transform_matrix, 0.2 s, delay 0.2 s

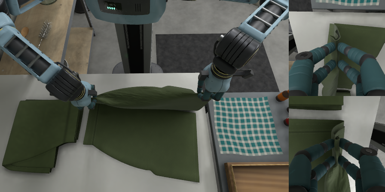R 448 -105 146, -25 -2 -97, -96 -10 25, 2, tips 18 -10 130, 19 8 132, -19 8 132, -19 -9 131. L 437 305 247, 0 0 -100, 100 10 0, 0, tips 18 7 132, 19 -9 132, -19 -8 132, -19 9 132. Base. Camera 708 130 790, -41 -4 -91, -8 100 0
right matrix: 0.101 -0.964 -0.247 0.448 -0.995 -0.099 -0.021 -0.105 -0.004 0.248 -0.969 0.146; gripper: 0.002; thumb: 0.018 -0.010 0.130; index: 0.019 0.008 0.132; middle: -0.019 0.008 0.132; ring: -0.019 -0.009 0.131
left matrix: -0.099 0.995 0.001 0.437 0.995 0.099 -0.003 0.305 -0.004 0.001 -1.000 0.247; gripper: 0.000; thumb: 0.018 0.007 0.132; index: 0.019 -0.009 0.132; middle: -0.019 -0.008 0.132; ring: -0.019 0.009 0.132
base: 0.000 0.000 0.000

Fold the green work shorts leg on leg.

right matrix: 0.101 -0.963 -0.248 0.422 -0.995 -0.099 -0.023 -0.102 -0.003 0.249 -0.968 0.146; gripper: 0.000; thumb: 0.018 0.019 0.112; index: 0.019 -0.034 0.096; middle: -0.019 -0.033 0.097; ring: -0.019 0.032 0.098
left matrix: -0.108 0.994 0.000 0.409 0.994 0.108 -0.005 0.309 -0.005 0.000 -1.000 0.247; thumb: 0.019 -0.024 0.111; index: 0.019 0.034 0.097; middle: -0.019 0.034 0.097; ring: -0.019 -0.033 0.098
base: 0.022 -0.001 -0.003
